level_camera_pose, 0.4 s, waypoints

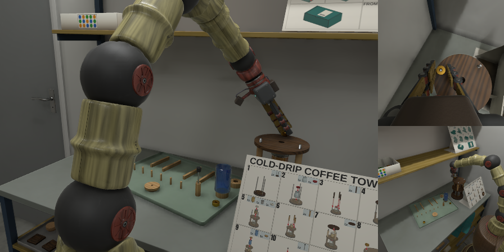R 329 280 959, 59 81 1, 0 1 -100, 31. Base. Camera 1397, 1 28 96, 100 -2 0
R582570490559581501500501400031 B500500500

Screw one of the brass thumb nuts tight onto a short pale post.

R582570490554581524540501409039
